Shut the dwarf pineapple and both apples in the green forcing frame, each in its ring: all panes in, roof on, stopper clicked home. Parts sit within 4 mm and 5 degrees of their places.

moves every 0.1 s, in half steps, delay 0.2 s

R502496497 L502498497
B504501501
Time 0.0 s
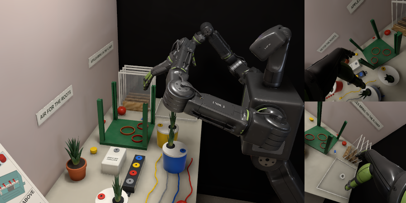C527 R550623621501600500402501521096t515488623i521606624m504606625r487607622l472604602e627627621 L513620531500600501598500478096t515512623i521394624m504394625r487393622l472396602e527594452

B515503503
B529506505
B539508507
R482504498 B543509507
B540508507
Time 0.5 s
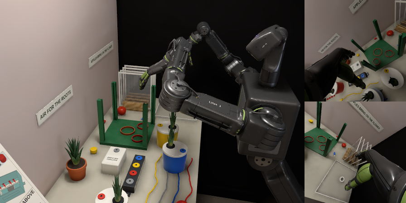C527 R542622620500600500402500520096t515488623i521606624m504606625r487607622l472604602e619627621 L506620530499600501598501479096t515512623i521394624m504394625r487393622l472396602e521594451

B530506505
B516503503
hold
hold
hold
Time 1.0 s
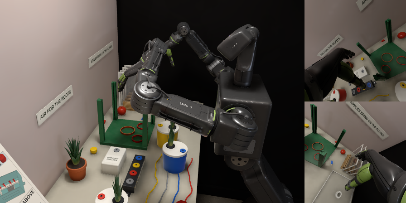C527 R520623618501600500402501518096t515488623i521606624m504606625r487607622l472604602e598627621 L485621528500600501598500482096t515512623i521394624m504394625r487393622l472396602e503594449

hold
hold
hold
hold
hold
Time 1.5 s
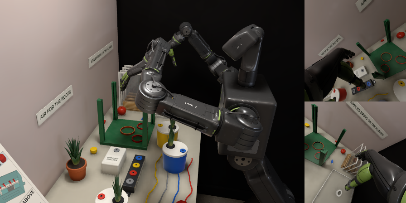C527 R522623619501600500402501518096t515488623i521606624m504606625r487607622l472604602e598627621 L487621528500600500598500481096t515512623i521394624m504394625r487393622l472396602e503594449

hold
hold
hold
L499500494497502501500
L502500494494506501500
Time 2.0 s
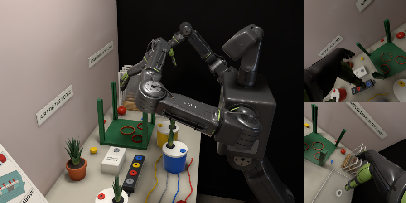C527 R522623619501600500402501518096t515488623i521606624m504606625r487607622l472604602e599627622 L487620528500600501598500481096t515512623i521394624m504394625r487393622l472396602e503594449

L506500492491510503500
L508500488487516506500
L509500487484520506500
L507502486479522506500
L507504483476526508500
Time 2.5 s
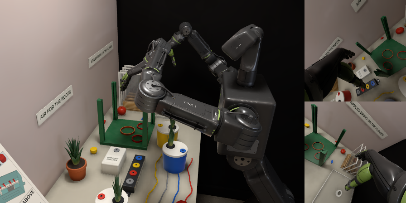C527 R522623619501600500402501518096t515488623i521606624m504606625r487607622l472604602e598627621 L488621527496600492596501472096t515512623i521394624m504394625r487393622l472396602e503593449

L509504479470532509500
L508504477467534510500e507480497
L508504474463536509500e508478496
L505502470461540508500e507480497
L505502467457542507500e506482494
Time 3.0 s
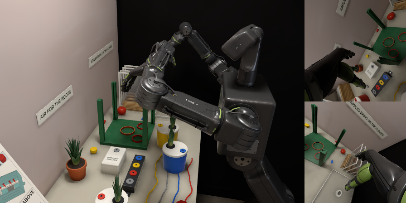C527 R522623619501600500402501518096t515488623i521606624m504606625r487607622l472604602e598627621 L489622521483593468585497447096t515512623i521394624m504394625r487393622l472396602e504590448

L503502466453544510500e507482497
L502502465448546509500e508480498
L500500464445546507500e509478497
L499498461443548506500e511478495
L499496461441550506500e510478492
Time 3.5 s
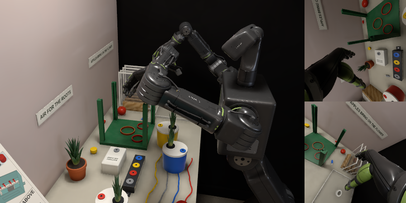C527 R522623619501600500402501518096t515488623i521606624m504606625r487607622l472604602e598627621 L488622512457570443558473423096t515512623i521394624m504394625r487393622l472396602e506585446

L497494462437550504500e511476495
L495494461434548502500e512476496
L494494462432548501500e512476493
L494492462432548498500e513476492
L494492465430548497500e513476492
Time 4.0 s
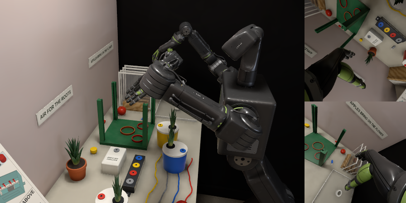C527 R522623619501600500402501518096t515488623i521606624m504606625r487607622l472604602e598627621 L486620502427531440525430433096t515512623i521394624m504394625r487393622l472396602e509578443

L494494465430546494500e514478493
L493494467428544493500e514478493
L494494470429544491500e516478491
L495496471431542488500e516478491
L497500469430540487500e516478491
